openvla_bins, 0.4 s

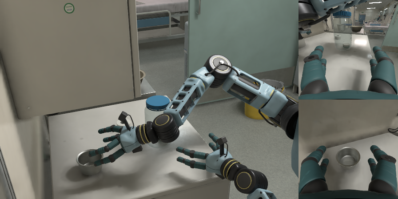R -154 147 996, -93 28 24, 9 -47 88, 104, tips 19 -60 131, 19 60 131, -19 60 131, -19 -60 131. L 154 155 1018, -54 -30 79, 84 -28 46, 112, tips 19 66 131, 19 -66 132, -19 -66 132, -19 66 131. Camera 675, -4 -89 -46

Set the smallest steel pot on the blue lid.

123 132 131 128 128 128 228 128 130 128 128 126 128 128 126 128 128 130 128 127 128 128 128 128 128 255 128 128 128 128 128 128 128 128 128 128 128 128
